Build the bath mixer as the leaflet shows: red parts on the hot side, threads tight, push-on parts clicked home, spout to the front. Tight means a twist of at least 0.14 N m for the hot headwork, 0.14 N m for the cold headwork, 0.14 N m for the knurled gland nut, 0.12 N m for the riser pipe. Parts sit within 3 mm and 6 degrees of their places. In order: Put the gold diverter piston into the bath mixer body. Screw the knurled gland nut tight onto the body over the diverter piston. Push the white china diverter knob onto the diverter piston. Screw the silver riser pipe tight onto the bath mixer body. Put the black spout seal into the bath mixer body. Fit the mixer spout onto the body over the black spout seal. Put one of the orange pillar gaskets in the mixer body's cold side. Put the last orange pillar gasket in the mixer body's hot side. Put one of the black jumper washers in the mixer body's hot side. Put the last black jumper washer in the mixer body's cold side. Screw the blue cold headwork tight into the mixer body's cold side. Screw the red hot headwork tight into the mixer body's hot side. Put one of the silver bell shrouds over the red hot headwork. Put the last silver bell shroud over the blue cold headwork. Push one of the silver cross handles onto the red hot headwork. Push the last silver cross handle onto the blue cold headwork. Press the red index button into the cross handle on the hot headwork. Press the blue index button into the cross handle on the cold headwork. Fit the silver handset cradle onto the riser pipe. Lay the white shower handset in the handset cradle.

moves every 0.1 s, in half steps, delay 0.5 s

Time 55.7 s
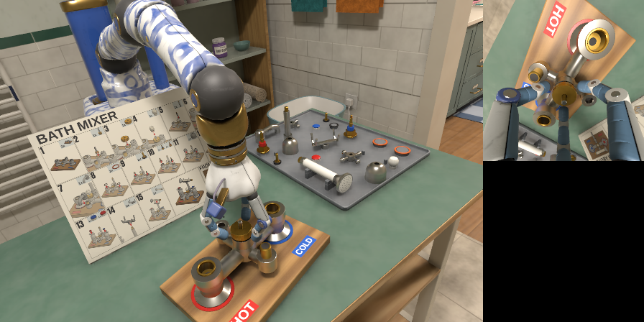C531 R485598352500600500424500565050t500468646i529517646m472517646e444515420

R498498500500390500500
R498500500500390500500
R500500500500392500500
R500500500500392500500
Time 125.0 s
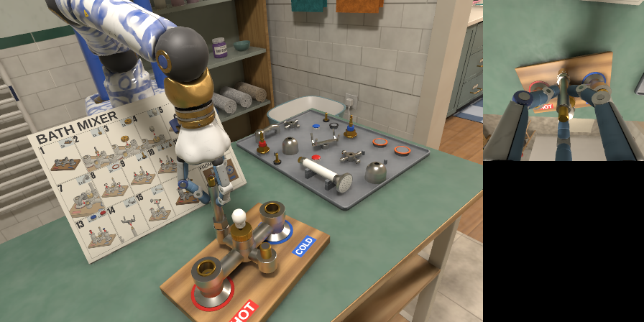C531 R474585362500600500600500508017t500484647i514508647m485509647e418501416

R502498500502600500500
R500496500500602498500
R500496500500600498500i466485472e512490510
R500498500500602500500
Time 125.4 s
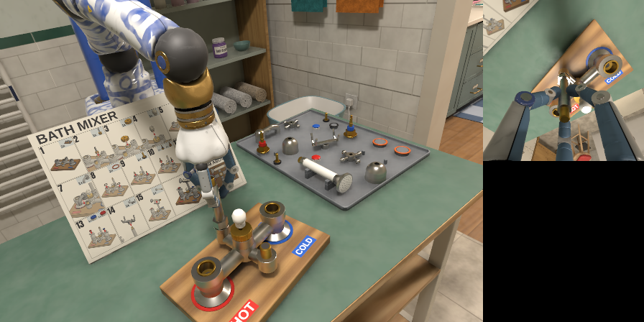C531 R474586362500600500581500441012t500487646i513506646m489510646e420498418

R500498500500602500500
R500496500500602500500i465485471m531476471
R498496500500600498500
R498498500500600498500e512494510
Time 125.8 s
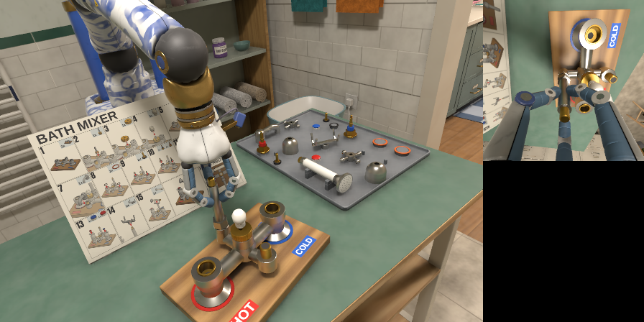C531 R474586362500600500518500402012t500487646i513506646m489509646e424496421

R498498500500602500500
R498496500500602500500
R498496500500600500500i464486471m530475471
R498496500500602500500
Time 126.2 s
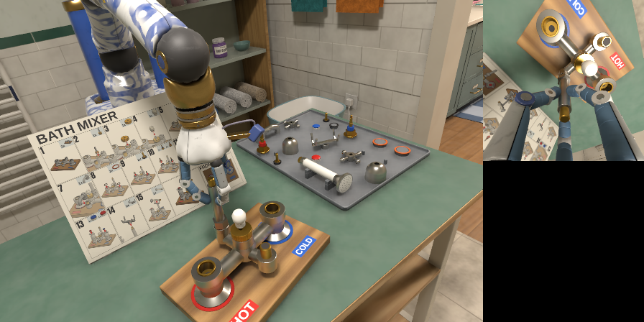C531 R474586362500600500445500416012t500487646i513506646m489509646e428495423

R498496500500594500500i463488471m528473472
R498496500500576500500e508496507
R498496498498554500500t501527482i461491471m525471473
R496496499498528500500t501527482i460493471m523469473
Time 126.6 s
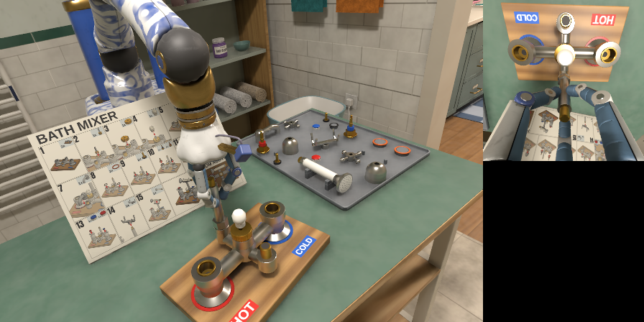C531 R474586362500600500403500478012t500487646i514505646m490510646e432494425

Rt501527483i459495471m522468473
Rt501527483i458496471m522467473
Rt501527482
Rt501517490i471496483m516478484
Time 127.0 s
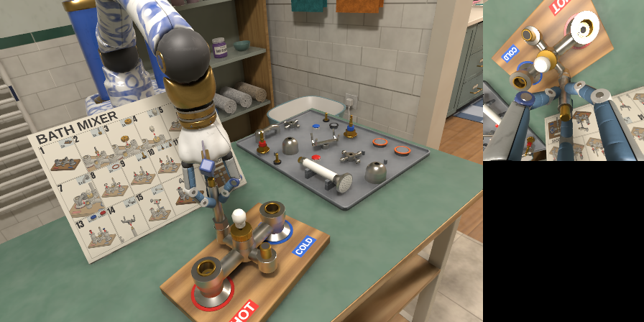C531 R474586362500600500408500539013t500487646i516501645m494512645e436494427

Rt500503498i495499498m503496498
Rt500499500i501500500m499500500
Rt500499500i501501500m499501500
Rt500499500i501502500m499501500
Rt500499499i502502500m498501499
Rt500494499i505506500m491502500
Rt500489499i507509500m487501500
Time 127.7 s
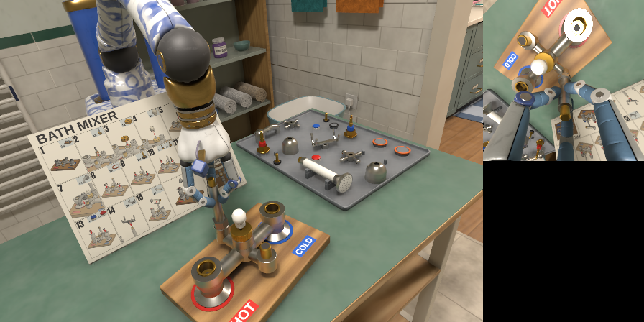C531 R474586362500600500411500546014t500486646i517500646m494512645e436493428

Rt500489500i504509501m488500501
Rt500494501i502507501m492499501
Rt500499501m496499501
Ri500502500
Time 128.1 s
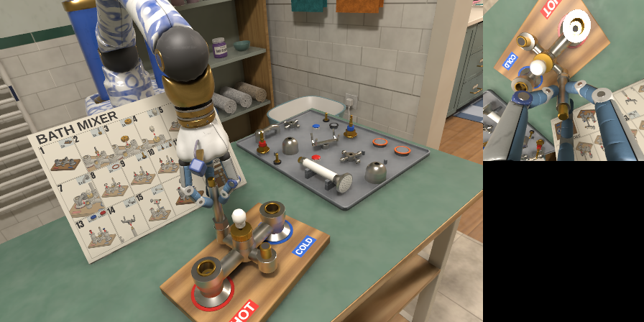C531 R474586362500600500411500546019t500483647i518502646m492514646e436493428

R500490500t500498500i502503500m496501500
R500464500m497501500
R503434504i502502500
R506408511500498500500
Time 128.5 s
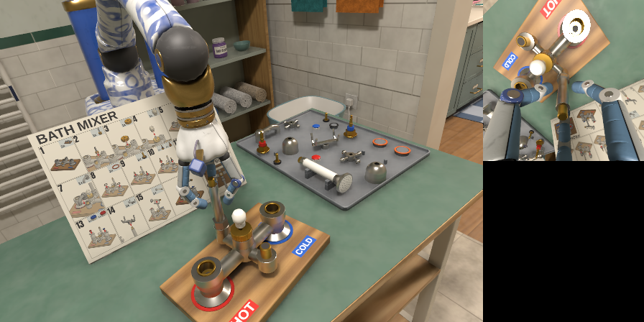C531 R474586362500600500411500546037t500472646i523511646m479514646e436493428

R518404527502492500500
R540422555502486500500
R557458580500482502500
R564498593500478502500
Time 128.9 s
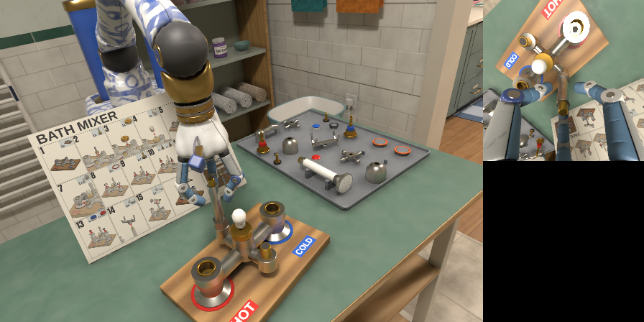C531 R474582362500600499411500546041t500471647i524514646m476514647e436492429

R564526593502476500500
R564536593502476500500
R567538594500478500500e520494528
R566538592500478500500
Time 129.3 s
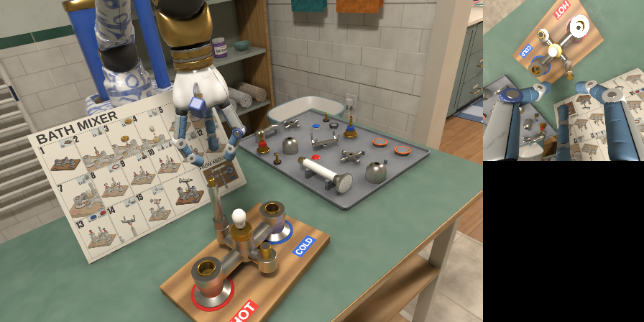C531 R478564368501600500409501541043t500470647i525515646m475515647e435484436

R564540591502478500500
R565540595502476500500
R565540595500476500500
R565538595500478498500
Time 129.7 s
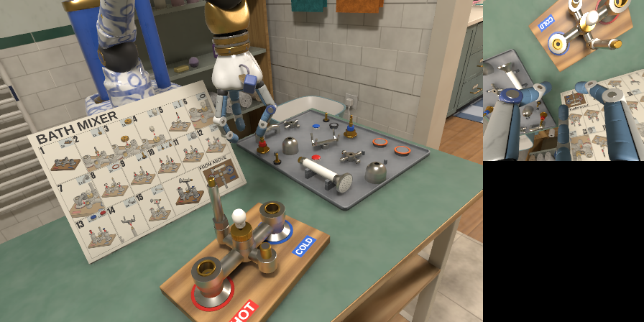C531 R492567388500600500403500524043t500470647i525515646m475515647e440479445

R564538593502478498500
R564540593502476500500
R566540592500478500500
R565540595500478498500e544530526
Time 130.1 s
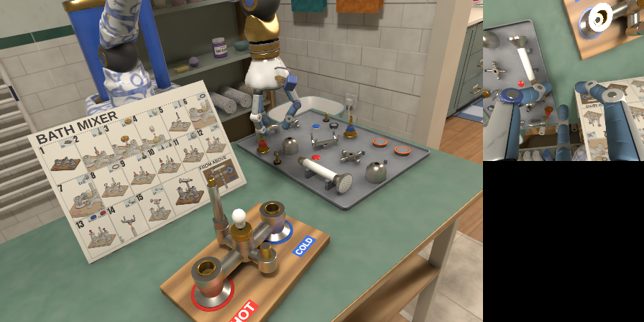C531 R507576408500600500400500507043t500470647i525515646m475515647e446480451

R565538595500476498500e544534526
R564538591500478498500
R564540593500478500500
R564540593502476500500
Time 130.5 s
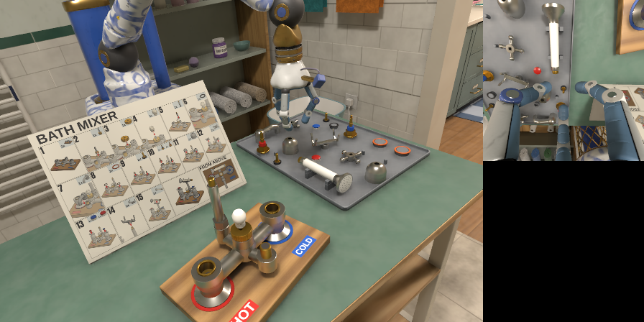C531 R521585429500600500401500490043t500470647i525515646m475515647e455484457

R564538593502476498500
R564538591500478498500
R561540589500478498500
R559544586500480498500
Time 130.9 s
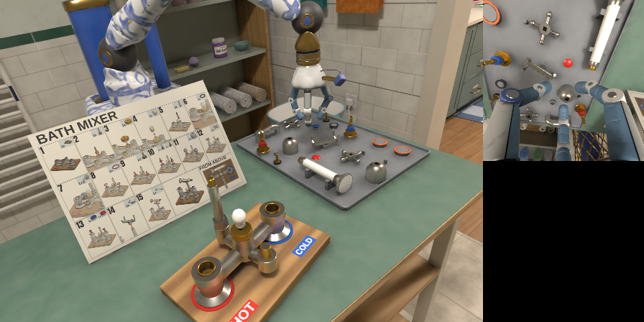C531 R535593449500600500404500473043t500470647i525515646m475515647e465492463

R550542573500482498500
R535538552500488498500
R520530528502494498500
R508516511502496498500
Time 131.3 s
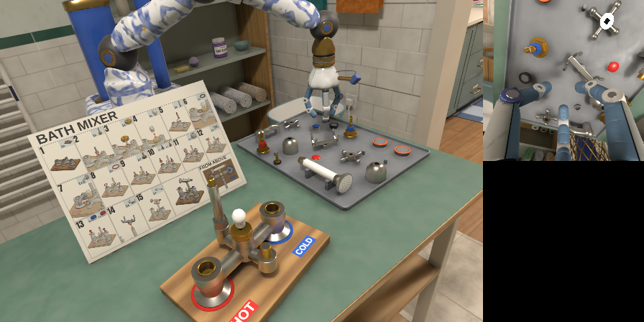C531 R551603472499600500411499455043t500470647i525515646m475515647e479510475

hold
R500498498500500498500
hold
hold
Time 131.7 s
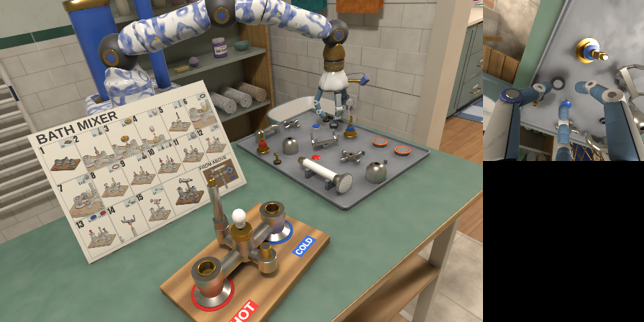C531 R560611485499600500416499445043t500470647i525515646m475515647e483523483

R500514502
R500528502498500502500
R500528500
R500524500
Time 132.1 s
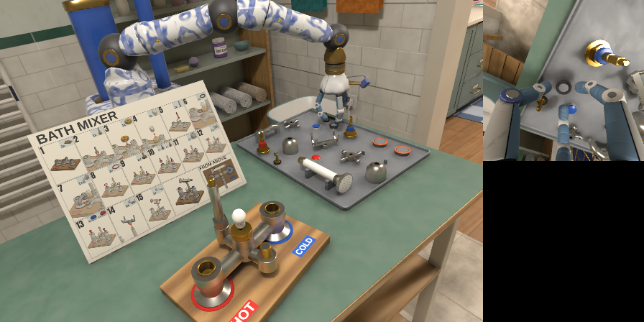C531 R561613486500600500417500444043t500470647i525515646m475515647e484525483

R498512500
hold
hold
R500500498t500503500i498499500m502499500
